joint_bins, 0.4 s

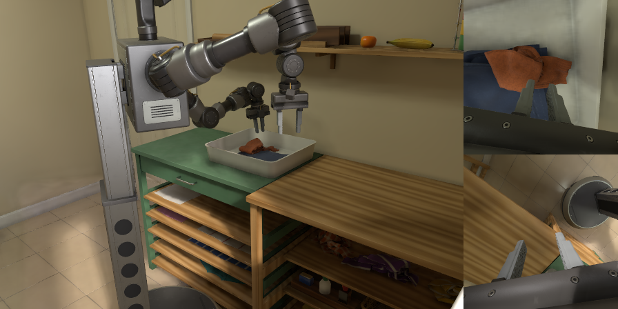R joints 121 43 -117 127 -73 15 93, 432 -290 332, 0 0 -100, -98 22 0, 48. L joints 36 6 20 75 -19 -107 -89, 620 396 126, 10 0 -99, 99 6 10, 22. Torso joints 848. Base. Camera -150 -1420 704, 30 89 -34, 94 -33 -4

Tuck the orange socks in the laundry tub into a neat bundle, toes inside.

128 128 128 128 128 128 128 112 127 127 129 127 125 130 124 133 128 128 128 128
